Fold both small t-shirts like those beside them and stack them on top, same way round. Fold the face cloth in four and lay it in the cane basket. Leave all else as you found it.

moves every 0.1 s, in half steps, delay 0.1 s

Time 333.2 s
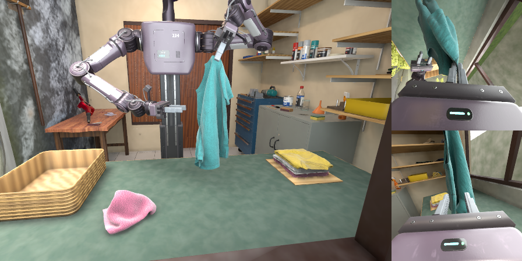C516 R492538461595494469470505405037e364504510 L521490447464580452522458412003e590458534

R513504523503508489500
R509502516500504492500
R504500510499502496500
hold
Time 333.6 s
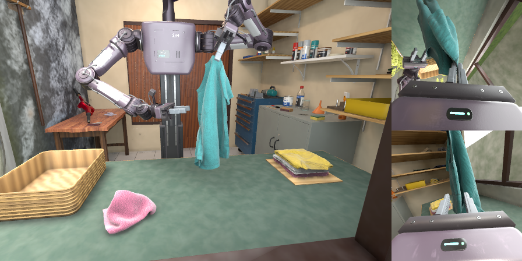C516 R494539465593489465466509406034e367509513 L521490447464580452522458412003e590458534

hold
hold
hold
R501496499
R506494495500500500497
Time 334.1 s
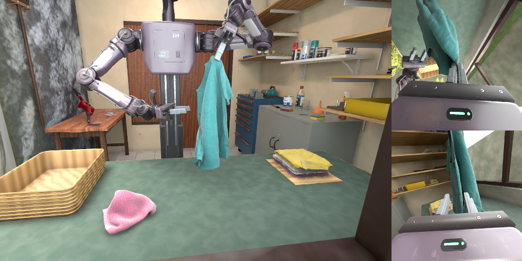C516 R495538464593489465466509406034e367509512 L521490447464580452522458412003e590458534

R513494491
R517492489
R523490487
R525490486
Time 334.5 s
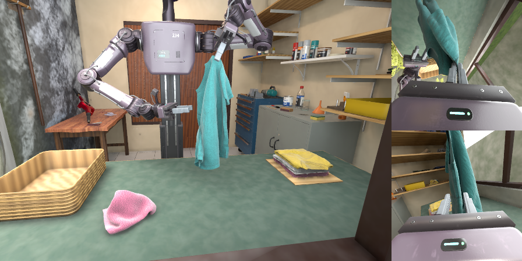C516 R499537461593489465466509406031e370510510 L521490447464580452522458412003e590458534

R528492486
R527494489
R526494493
R522496494
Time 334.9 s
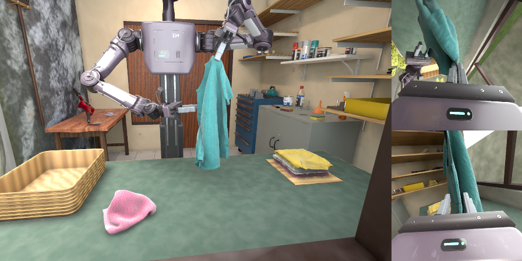C516 R505536458593489465466509406031e375511508 L521490447464580452522458412003e590458534

R516496496
R510498499
R503500500
hold
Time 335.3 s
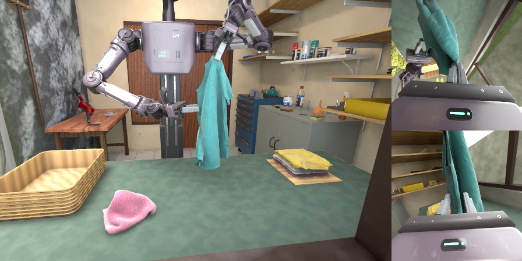C516 R508536457593489465466509406031e378512507 L521490447464580452522458412003e590458534

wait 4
R497498503
hold
hold
R499498501500500500488
R503498500500500500468
hold
hold
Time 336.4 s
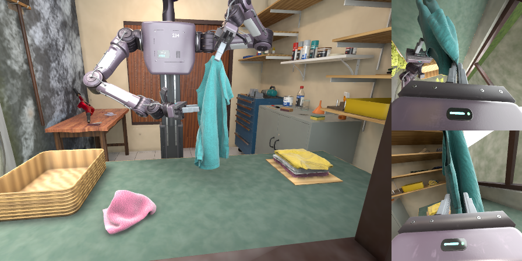C516 R509536457593489465466509406022e378512507 L521490447464580452522458412003e590458534

hold
hold
hold
hold
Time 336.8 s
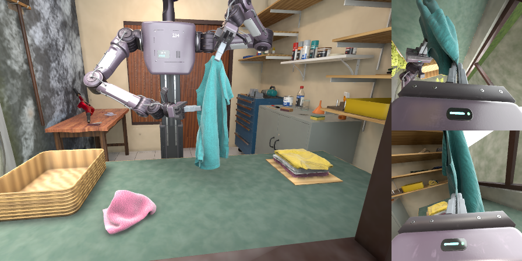C516 R509536457593489465466509406002e378512507 L521490447464580452522458412003e590458534

hold
hold
hold
hold
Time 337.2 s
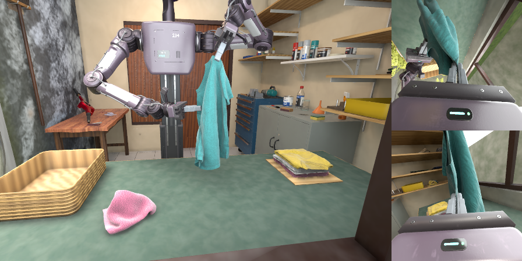C516 R509536457593489465466509406002e378512507 L521490447464580452522458412003e590458534

hold
hold
hold
hold
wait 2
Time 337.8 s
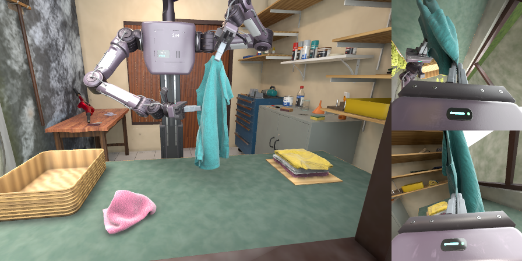C516 R509536457593489465466509406002e378512507 L521490447464580452522458412003e590458534

hold
R490496501500500503500
R483494499498500507500 L499498501
R475490496498498513500 L501500501499500499500
R468488494499498517500 L501502501
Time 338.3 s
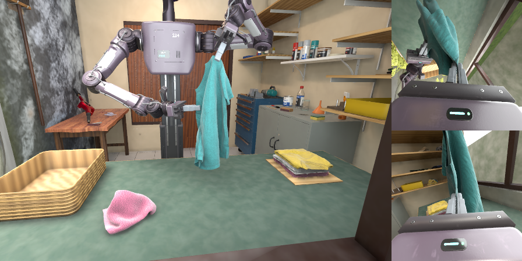C516 R507535457593493465466507406002e374509506 L522490447464580452522457412003e590458535

R459486491498498521500 L501502501499500499500
R457484491496496522500 L503502500499498499500
R459482491495496524500 L503502500497498497500
R464480490495498524500 L504502502
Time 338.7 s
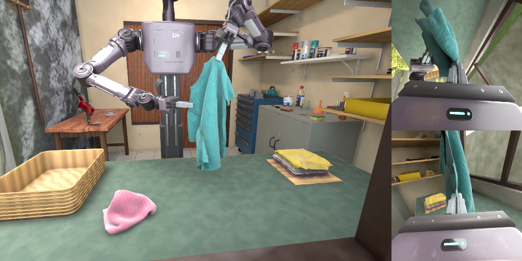C516 R498532454594507467467499406002e365499504 L523491447465580451522456413003e591458535

R465478488493500525500 L504502502499500499500
R468478489492500524500 L506502500497500500500
R472476490492498524500 L506502500496500498500
R474474489492498524500 L504500502
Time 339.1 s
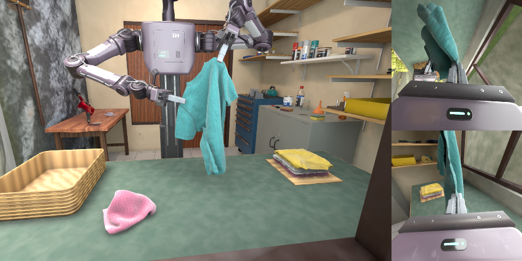C516 R491528452591523467468489406002e359490502 L524492446466579449522454414003e591459537

R475474488490500522500 L504500502497498500500
R477472486490500522500 L506502500496498498500
R478470488492500524500 L504502502
R478470488492500524500 L504500502497500500500
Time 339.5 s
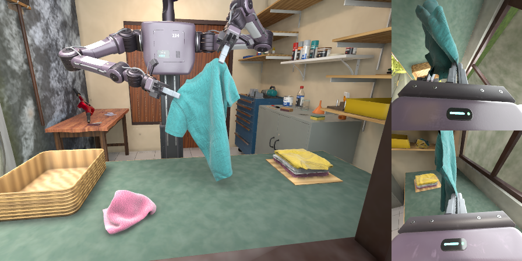C516 R486522448586536465472477407002e356482501 L525493446468579447522452415003e592459538

R479470486492500524500e501460480 L504500502496500498500
R482468486492500524500e507462478 L504502502496498498500
R484468488492500524500 L506502500
R485470489492498524500 L506502500497500500500
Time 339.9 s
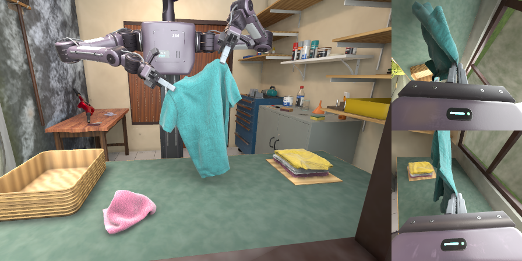C516 R482515445579549462477467409002e356474497 L527493446468578445523450416003e592459540

R486470488492500524500 L506502500496500498500
R486470488492500524500 L506502500496498498500
R485470489492500524500 L506502500
R486470488492500524500 L506502500497500497500
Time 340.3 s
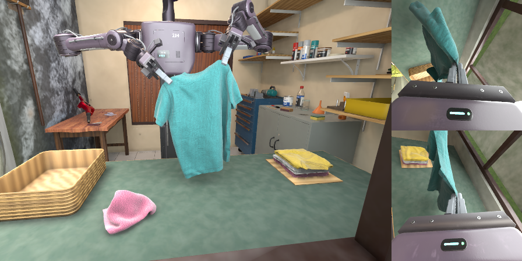C516 R479509442569560459484457411002e359468492 L528494445469576443523448418003e593459541

R486470488492502524500 L506502500497500497500
R488470490492502524500 L506502500496498498500
R488472490492502524500 L506502500
R489472488492502524500 L507502502497498497500
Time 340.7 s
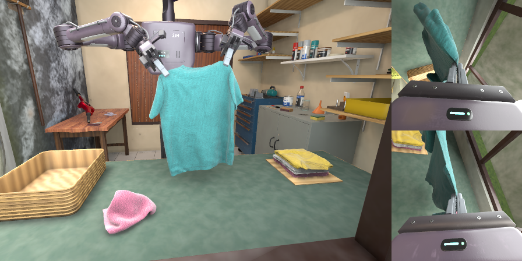C516 R476503439557569455491450414002e365461487 L530495444471576441523446419003e593460543

R492474491493502522500 L506502500
R492476494493502520500 L503502500497500497500
R493482495495502513500 L503502500
R494488497497502508500
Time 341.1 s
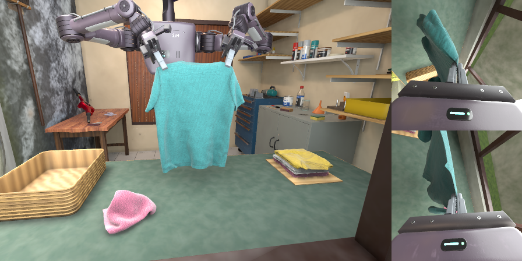C516 R475497436545574450498445417002e371455483 L531496444473575440522444420003e593460543

hold
R497496503500500503500
hold
hold
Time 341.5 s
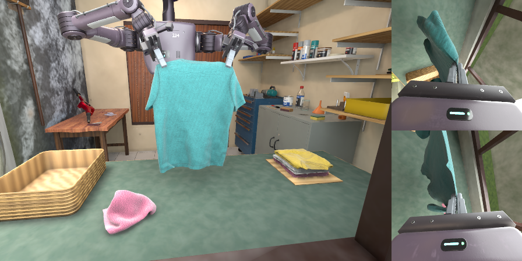C516 R475496436542575450500444417002e373454482 L531496444473575440522444420003e593460544

hold
hold
hold
hold
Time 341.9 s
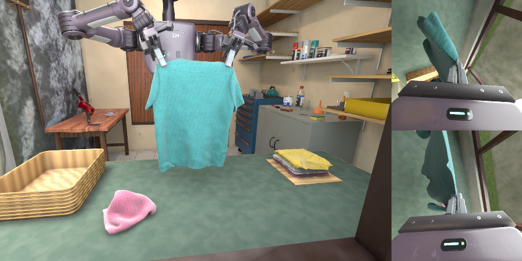C516 R475496436542575450500444417002e373454482 L531496444473575440522444420003e593460544

hold
hold
hold
hold
hold
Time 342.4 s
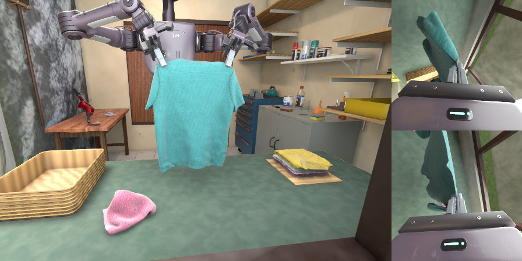C516 R475496436542575450500444417002e373454482 L531496444473575440522444420003e593460544

hold
hold
B500501499
B498505495
R497498503 L500498503 B496512489
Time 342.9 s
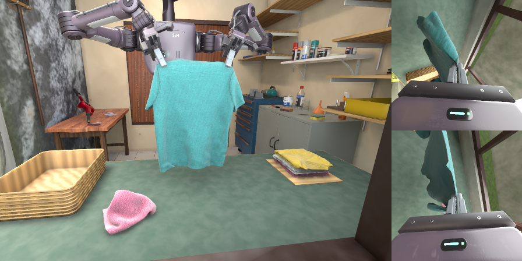C516 R474496436542575449499445417002e373454483 L531496443472575441521444420003e594460543

B494518483
B492524478
B490529473
B488534468
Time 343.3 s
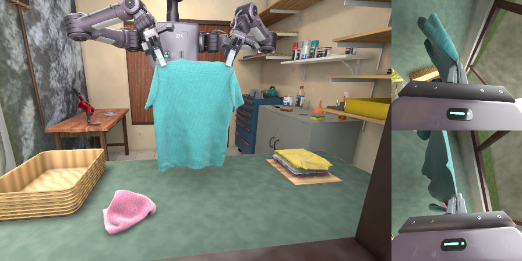C516 R475496441538575446493444417002e377454494 L532496444468575443515444418003e601460539

B487539464
B486544459
B485548455
B484551452
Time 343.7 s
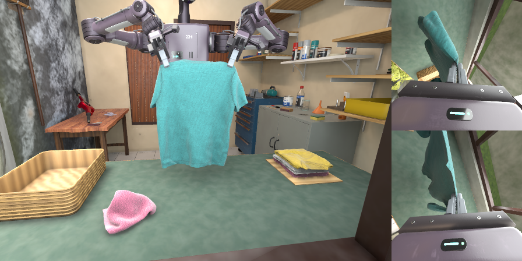C516 R476496448532575442484444418002e386454513 L534496445462575447506444417003e614460530

B483554450
B483557447
B482559445
B482560444
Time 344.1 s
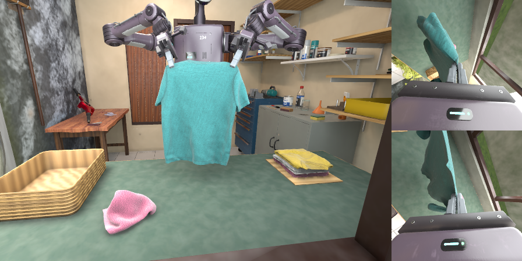C516 R481496458522575438471444422002e402454536 L537496445453575454492444417003e630460516

B482561444
B482562443
B481561443
B482559444
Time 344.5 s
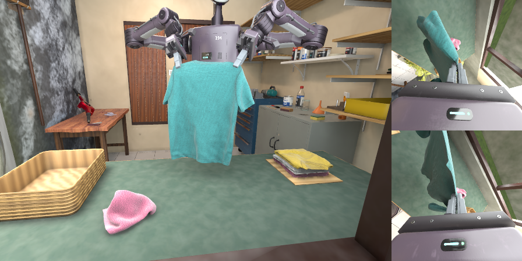C516 R487496467511575435458444429002e423454558 L540496444446575463478444420003e643460499

B482558446
B483556448
B484553451
B485549454
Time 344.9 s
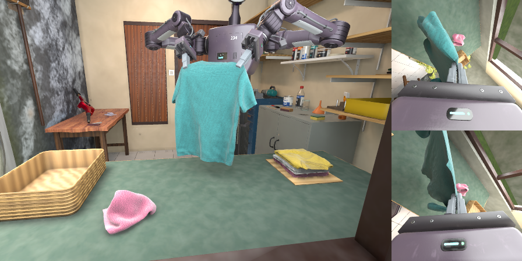C516 R494496474500575434447444436002e445454575 L542496444440575472465444425003e653460480

B485545458
B487541461
B488536466
B490531471
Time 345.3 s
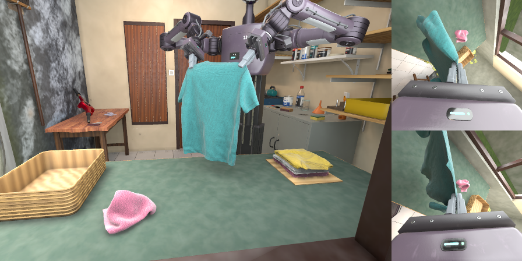C516 R499496479492575435439444443002e463454585 L544496443437575479457444429003e658460466

B491526476
B493520481
B495514487
B497508492
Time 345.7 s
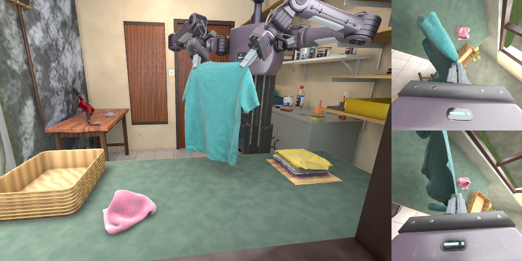C516 R503496481488575435436444447002e473454590 L545496442436575483452444432003e660460458

hold
hold
hold
hold
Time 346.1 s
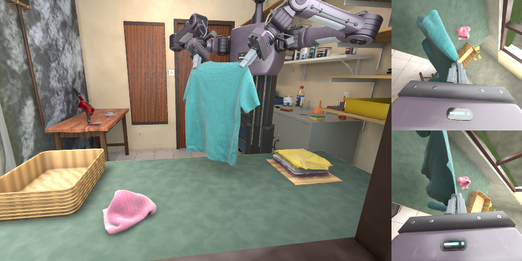C516 R502496482488575435436444447002e473454590 L544496443436575483452444432003e660460458

hold
L504498502
hold
hold
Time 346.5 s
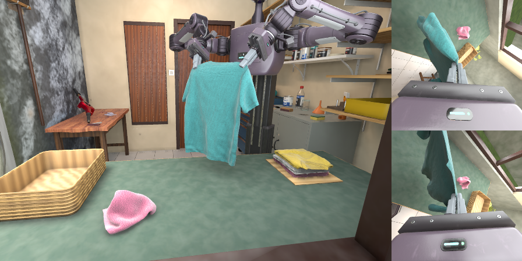C516 R503496482488575435436444447002e473454590 L545496442436575483452444432003e661460458

R498502504 L498500504
R498512504e500516500 L498512504e494514497
R500528506e500530500 L501528504e496530498
R501540504e500540500 L503540503e496538498
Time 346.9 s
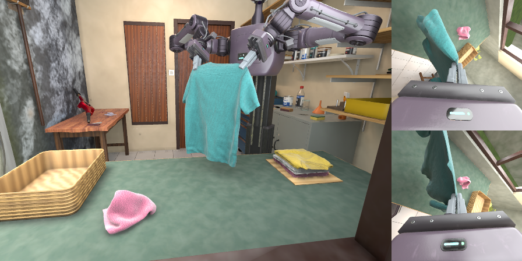C516 R502500482488575435436444447002e473457590 L544500443436575483452444432003e661463458

R500542503e500542500 L501542501e496538498
R500536503e500536500 L500536503e497534497
R498526504e500532497 L501526504e494536497
R500514506e500526497 L501512504e493532495
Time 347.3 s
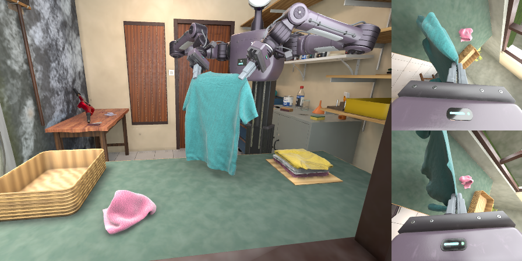C516 R502508482488575435436444447002e473465590 L544508443436575483452444432003e661471458

R501502504 Le490512495
hold
hold
hold
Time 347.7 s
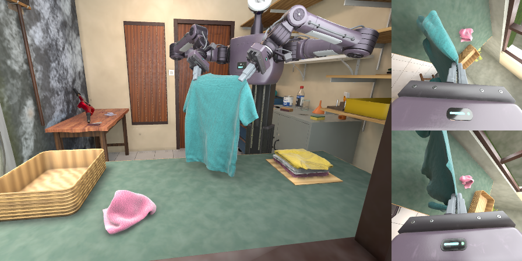C516 R502509482488575435436444447002e473466590 L544508443436575483452444432003e661472458

hold
hold
hold
hold
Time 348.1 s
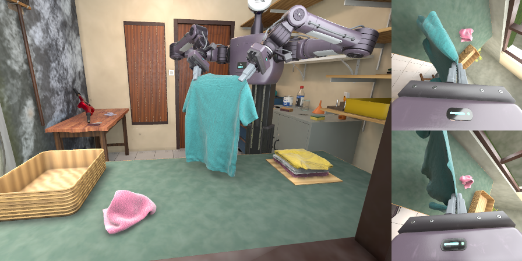C516 R502509482488575435436444447002e473466590 L544509443436575483452444432003e661472458

hold
hold
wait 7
L500498503
R496498504500502500500 L493498501500502500500
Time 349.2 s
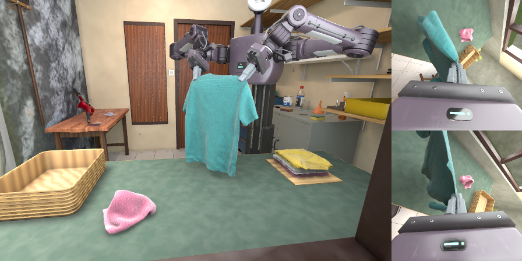C516 R502509482488575435436444447002e473466590 L544509443436575483452444432003e661472458

R490496504500506500500 L485498498501506499500
R483496502501508499500 L473496492503508500500
R480498502501510499500 L464496487503512500500
R476498503500512497500 L457496485504514499500
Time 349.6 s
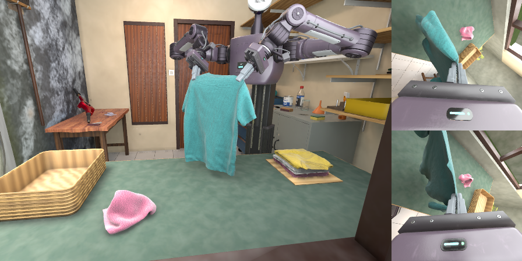C516 R499508482485576437432445451002e474466589 L539508440436576489447446434003e655473456

R472496501500514500500 L451494485503516500500
R472494501500514500500 L448494485501516501500
R472496501500514500500 L450496483500514500500
R472498501500516500500e502490493 L451498482500514500500
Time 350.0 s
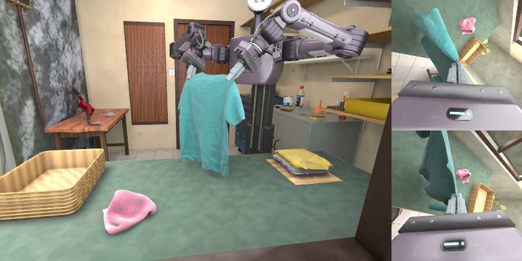C516 R494508481480576438428446457002e474465588 L529508436435576497441447439003e643473452

R473498500500516500500e503482489 L450498483500514500500
R473496500499516501500e503482492 L450496483497514503500
R473498500499516501500e503486492 L450498483496512501500
R473498500499516501500 L450496483493512501500
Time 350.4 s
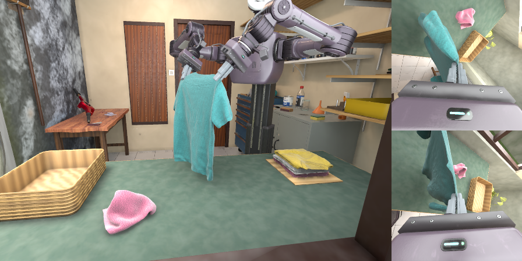C516 R487508480472576441424445466002e474461587 L517508432435575504435446446003e630471451

R473498500498514504500 L450496483491512502500
R476500500498514504500 L450500483491510502500
R475500499497516503500e505488487 L448500482490510501500
R473502497497516503500e506482486 L450502481489510502500
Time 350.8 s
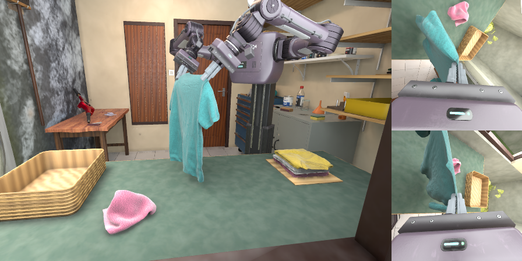C516 R481508480464575444421444475002e475460585 L505508428434575506431443456003e617469452

R473502494497516506500e506488483 L450502483489510502500
R476504495497516506500e507496478 L451504485489510502500
R478506493497516506500 L451506482487510504500
R478510490495516507500 L451508482488508505500
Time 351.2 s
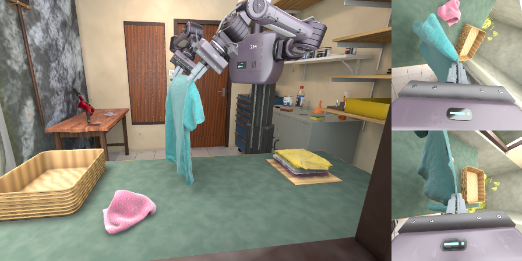C516 R475509478455572447421441486002e476458582 L494509423434575505428439466003e604466455

R478512490495516507500 L450510483488508505500
R478510490495514507500 L450512483487508504500
R478510490494514508500 L451512485486508505500
R481510491494514508500 L458512487486506505500e408496568
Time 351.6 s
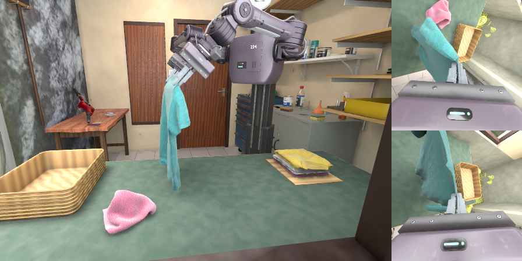C516 R470512475446568450423436497002e478459577 L482512418432573504428434477003e588464464

R483508494495512507500 L468510489487504504500e416504568
R490506495496508504500 L476500492489502502500e442510550
R494504497497506503500 L489498497491502502500e470516527
R500500500 L501500501
